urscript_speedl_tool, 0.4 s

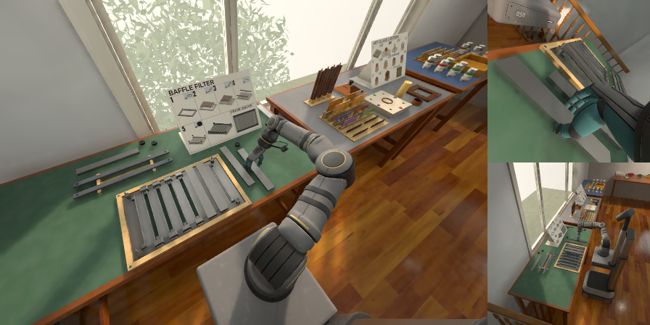R 47 637 517, 0 100 0, -87 0 -50, 30, tips 13 17 104, 18 59 106, 3 60 105. Base. Camera 652, 0 76 65, 100 0 0

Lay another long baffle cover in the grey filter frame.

speedl(in_tool([-0.001, 0.044, -0.113, 0.00, 0.00, 0.00]), a=5)
rq_move(208)
set_thumb([0.000, 0.000, 0.000])
set_index([0.000, 0.000, 0.000])
set_middle([0.000, 0.000, 0.000])
set_base([0.000, 0.000, 0.000])
